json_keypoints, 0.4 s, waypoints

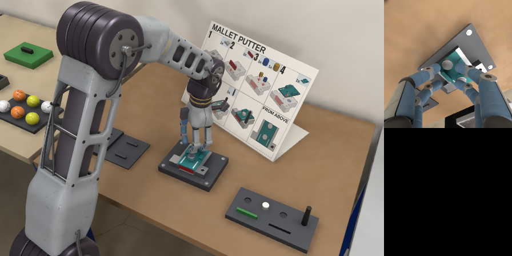R 797 -39 74, -10 8 -99, -62 -78 0, 27, tips 19 -21 147, 18 21 147, -18 21 147, -18 -20 147. Base. Camera 108 -421 842, 65 36 -67, 48 -88 -1
{"arm": {"points": [809.5, -49.0, 193.1, 811.8, -21.0, 74.1, 782.9, -57.5, 74.1], "thumb": [18.7, -21.2, 147.0], "index": [18.4, 21.4, 146.7], "middle": [-18.4, 20.9, 146.7], "ring": [-18.4, -20.4, 146.6]}, "base": [0.0, 0.0, 0.000]}

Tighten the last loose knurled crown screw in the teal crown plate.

{"arm": {"points": [801.5, -49.9, 204.2, 787.2, -34.3, 85.2, 784.2, -62.8, 85.3], "thumb": [18.8, -14.4, 145.0], "index": [18.4, 13.1, 144.2], "middle": [-18.4, 12.8, 144.2], "ring": [-18.4, -12.4, 144.2]}, "base": [0.0, -0.1, 0.000]}
